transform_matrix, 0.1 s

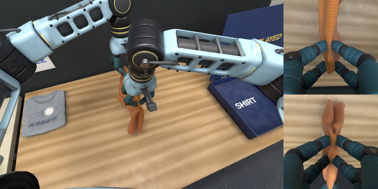R 377 47 1062, 15 11 -98, -44 90 3, 2, tips 19 -6 131, 19 12 131, -19 9 132, -19 -8 132. L 494 104 1061, -17 -4 -98, -44 90 4, 1, tips 19 6 131, 19 -11 132, -19 -11 131, -19 11 131. Base. Head 6 54. Camera 127 8 1433, 58 6 -82, 10 -100 0
right matrix: -0.887 -0.438 0.145 0.377 -0.426 0.898 0.108 0.047 -0.178 0.033 -0.984 1.062; gripper: 0.002; thumb: 0.019 -0.006 0.131; index: 0.019 0.012 0.131; middle: -0.019 0.009 0.132; ring: -0.019 -0.008 0.132
left matrix: -0.883 -0.437 -0.172 0.494 -0.437 0.899 -0.042 0.104 0.173 0.038 -0.984 1.061; gripper: 0.001; thumb: 0.019 0.006 0.131; index: 0.019 -0.011 0.132; middle: -0.019 -0.011 0.131; ring: -0.019 0.011 0.131
base: 0.000 0.000 0.000
head: 0.100 0.949

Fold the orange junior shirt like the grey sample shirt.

right matrix: -0.887 -0.438 0.146 0.377 -0.427 0.898 0.106 0.047 -0.177 0.031 -0.984 1.092; gripper: 0.000; thumb: 0.018 0.022 0.111; index: 0.019 -0.029 0.100; middle: -0.019 -0.034 0.097; ring: -0.019 0.034 0.097
left matrix: -0.883 -0.437 -0.172 0.493 -0.436 0.899 -0.042 0.104 0.173 0.038 -0.984 1.091; gripper: 0.000; thumb: 0.018 -0.009 0.123; index: 0.019 0.014 0.119; middle: -0.019 0.011 0.120; ring: -0.019 -0.009 0.121
head: 0.100 0.947
